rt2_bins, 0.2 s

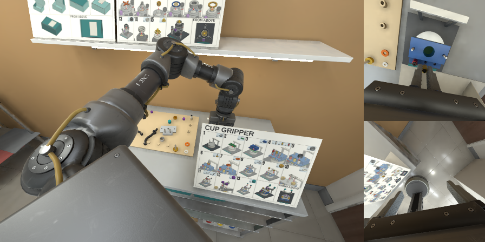R 529 -290 375, 0 0 -100, 0 -100 0, 110. L 566 234 118, 0 0 -100, 56 -83 0, 12. Base. Head 44 44. Camera 111 55 638, 52 50 -70, 69 -73 0

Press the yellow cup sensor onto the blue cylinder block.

0 128 128 128 128 128 128 0 129 127 121 128 128 128 254 128 128 128 128 128
